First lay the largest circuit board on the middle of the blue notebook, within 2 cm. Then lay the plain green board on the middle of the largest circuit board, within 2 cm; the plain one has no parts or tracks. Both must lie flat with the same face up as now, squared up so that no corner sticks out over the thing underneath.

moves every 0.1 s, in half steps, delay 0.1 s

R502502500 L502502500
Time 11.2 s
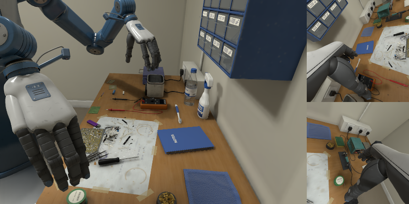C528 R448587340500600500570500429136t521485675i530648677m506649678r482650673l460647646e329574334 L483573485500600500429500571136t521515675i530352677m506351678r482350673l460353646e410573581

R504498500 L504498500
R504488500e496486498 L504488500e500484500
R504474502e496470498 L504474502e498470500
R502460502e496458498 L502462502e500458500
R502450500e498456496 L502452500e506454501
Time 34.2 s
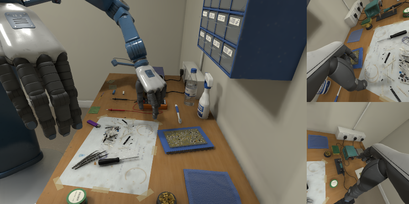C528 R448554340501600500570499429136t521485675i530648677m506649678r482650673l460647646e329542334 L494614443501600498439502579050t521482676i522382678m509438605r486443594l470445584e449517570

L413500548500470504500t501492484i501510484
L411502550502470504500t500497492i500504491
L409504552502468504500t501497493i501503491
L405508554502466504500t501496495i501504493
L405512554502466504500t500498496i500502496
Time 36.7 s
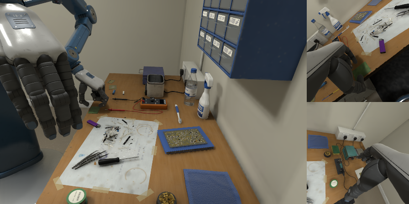C528 R448554340501600500570499429136t521485675i530648677m506649678r482650673l460647646e329542334 L425633479499600494401500514030t523469657i523398659m509438605r486443594l470445584e394532593

L504512496
L504512496500498500500
L504514498
L502512500502498500500
L502512502e500506496
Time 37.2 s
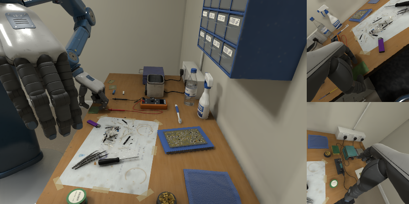C528 R448554340501600500570499429136t521485675i530648677m506649678r482650673l460647646e329542334 L425636478499600495401500512030t523469657i523398659m509438605r486443594l470445584e393535592

L502512502
L504512502
L502510500
L502502500
Li500499501
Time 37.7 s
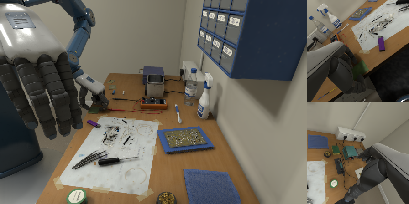C528 R448554340501600500570499429136t521485675i530648677m506649678r482650673l460647646e329542334 L425638479499600495401500511030t523469657i523398658m509438605r486443594l470445584e393536591

L502502500
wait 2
Li500499500
L502504500
L502508500
L502510500
hold
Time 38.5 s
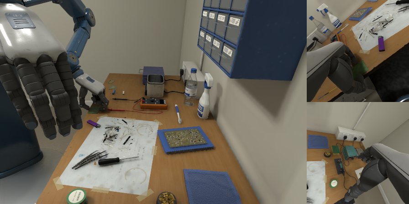C528 R448554340501600500570499429136t521485675i530648677m506649678r482650673l460647646e329542334 L425638479499600495401500511030t523469657i523398658m509438605r486443594l470445584e393536591

hold
L502512500t500498498i500502499
L502516500t501494498i501506499
Lt501491498i501509499
Lt500500499i500501500
